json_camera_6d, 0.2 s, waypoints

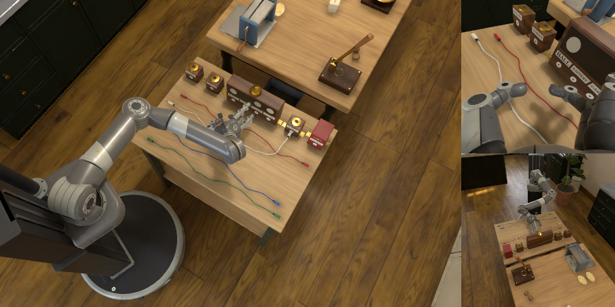R -30 -159 1549, -14 -54 83, 94 -33 -5, 38, tips 0 -32 158, 30 125 157, 0 30 160, -30 125 157. Camera 1466, 0 -36 -93
{"arm": {"position": [-0.030, -0.159, 1.549], "rotation": [-0.298, -0.777, -0.554, 0.944, -0.325, -0.052], "gripper": 0.038, "thumb": [0.000, -0.032, 0.158], "index": [0.030, 0.125, 0.157], "middle": [0.000, 0.030, 0.160], "ring": [-0.030, 0.125, 0.157]}}

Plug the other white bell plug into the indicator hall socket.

{"arm": {"position": [-0.079, -0.174, 1.557], "rotation": [-0.374, -0.736, -0.565, 0.886, -0.464, 0.017], "gripper": 0.038, "thumb": [0.000, -0.032, 0.158], "index": [0.030, 0.125, 0.156], "middle": [0.000, 0.029, 0.160], "ring": [-0.030, 0.125, 0.157]}}
